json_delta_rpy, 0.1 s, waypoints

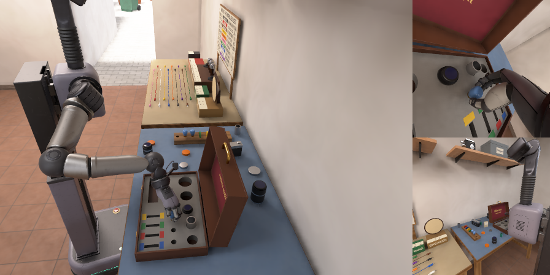R 292 -536 61, -1 -1 -100, 27 -96 1, 23, tips 12 22 104, 21 58 106, 5 57 105, -8 36 47. Base. Camera 153 -1141 803, 32 77 -56, 93 -36 4

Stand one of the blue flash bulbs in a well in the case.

{"arm": {"position": {"x": 0.3, "y": 0.4, "z": -0.1}, "rotation": {"roll": 0.5, "pitch": -0.1, "yaw": 0.0}, "grip": 0.38, "thumb": {"thumb_x": 0.0, "thumb_y": -4.5, "thumb_z": 0.0}, "index": {"index_x": 0.0, "index_y": 4.1, "index_z": 0.0}, "middle": {"middle_x": 0.0, "middle_y": 4.5, "middle_z": 0.0}, "ring": {"ring_x": 0.0, "ring_y": -0.5, "ring_z": 2.0}}, "base": {"forward": 0.2, "left": -0.5, "turn_left": 0.1}}
